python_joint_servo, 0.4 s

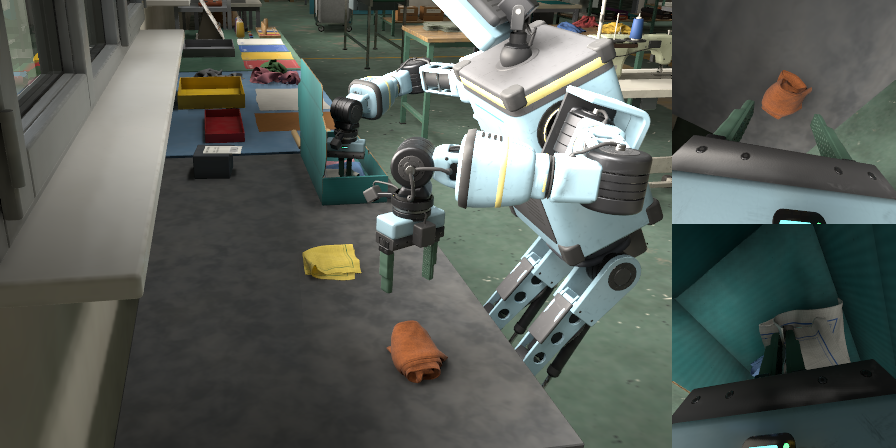R joints 98 77 -85 114 80 -80 -33, 420 -404 30, 0 0 -100, 95 -31 0, 7. L joints 133 72 -104 97 95 -91 -42, 483 463 161, 0 1 -100, -92 -40 0, 80. Torso joints 400. Base. Camera 801 1470 710, -17 -90 -40, -98 18 2
right.servo_j([1.709, 1.336, -1.475, 1.998, 1.401, -1.393, -0.584])
right.gripper.move(0.007)
left.servo_j([2.330, 1.262, -1.810, 1.693, 1.652, -1.596, -0.738])
left.gripper.move(0.080)
torso.move(0.400)
base.move(0.000, 0.000, 0.000)

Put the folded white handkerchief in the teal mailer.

right.servo_j([1.707, 1.341, -1.475, 2.004, 1.395, -1.384, -0.581])
right.gripper.move(0.017)
